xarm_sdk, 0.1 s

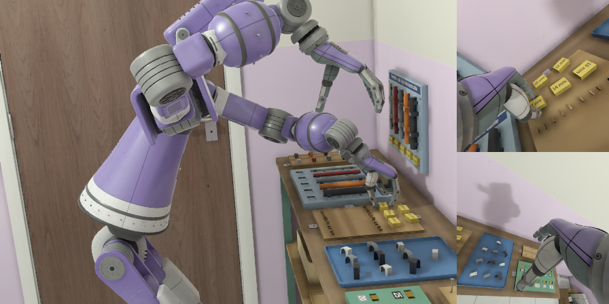R 422 -414 359, 0 0 -100, 96 -29 0, 96, tips 15 -12 123, 21 106 124, 4 106 125, -13 107 122. L 584 -33 9, 0 0 -100, -99 11 0, 14, tips 15 -26 124, 16 -67 125, 7 -44 74, -10 -40 66. Base. Camera 154 -1756 626, 1 97 -25, 100 -3 -8
right.set_servo_cartesian([422.4, -413.8, 358.9, 179.9, -0.2, 73.0])
right.set_gripper_position(850)
right.move_thumb(15.0, -12.0, 123.1)
right.move_index(21.1, 105.6, 124.2)
right.move_middle(4.0, 106.3, 125.3)
right.move_ring(-12.5, 106.7, 121.6)
left.set_servo_cartesian([583.5, -33.2, 8.8, 180.0, 0.2, -96.3])
left.set_gripper_position(125)
left.move_thumb(15.4, -26.5, 124.1)
left.move_index(15.5, -67.5, 124.8)
left.move_middle(6.5, -43.7, 74.3)
left.move_ring(-10.1, -40.3, 65.8)
base.move(0.0, 0.0, 0.0)

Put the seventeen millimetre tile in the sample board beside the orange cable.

right.set_servo_cartesian([422.5, -413.7, 358.9, 179.9, -0.2, 73.0])
right.move_thumb(14.9, -12.0, 123.1)
left.set_servo_cartesian([583.6, -32.8, 8.9, 179.9, 0.2, -96.3])
left.set_gripper_position(82)
left.move_thumb(15.4, -30.5, 124.1)
left.move_index(15.5, -65.5, 124.8)
left.move_middle(5.7, -43.7, 74.0)
left.move_ring(-10.1, -40.2, 65.9)
base.move(0.1, 0.2, 0.0)
